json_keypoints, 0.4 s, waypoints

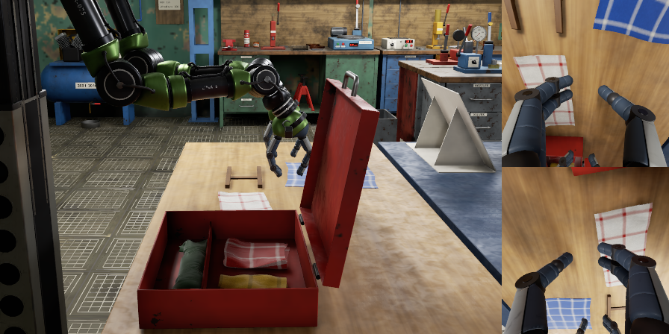R 614 -84 137, 0 0 -100, -100 2 0, 37, tips 0 -27 145, 12 26 147, -12 26 146. L 610 112 135, 0 0 -100, 100 -2 0, 37, tips 0 28 146, 12 -27 147, -12 -26 147. Base. Camera 519 -1531 545, 0 96 -27, 100 0 0
{"right": {"points": [613.8, -84.6, 256.7, 641.9, -84.8, 136.6, 585.2, -83.8, 136.7], "thumb": [0.0, -27.5, 145.3], "index": [11.5, 26.3, 146.6], "middle": [-11.5, 26.4, 146.1]}, "left": {"points": [610.2, 111.9, 254.7, 638.2, 111.4, 134.6, 581.2, 112.5, 134.8], "thumb": [0.0, 27.8, 145.6], "index": [11.5, -26.5, 146.8], "middle": [-11.5, -26.3, 146.7]}, "base": [0.0, 0.0, 0.000]}

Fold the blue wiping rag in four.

{"right": {"points": [620.0, -85.8, 258.3, 648.4, -86.8, 138.3, 591.5, -85.4, 138.3], "thumb": [0.0, -27.6, 145.3], "index": [11.5, 26.4, 146.3], "middle": [-11.5, 26.5, 146.1]}, "left": {"points": [615.0, 111.5, 256.9, 643.9, 111.0, 136.9, 586.2, 112.0, 136.9], "thumb": [0.0, 28.0, 145.6], "index": [11.5, -26.3, 146.7], "middle": [-11.5, -26.4, 146.6]}, "base": [0.0, -0.2, 0.000]}
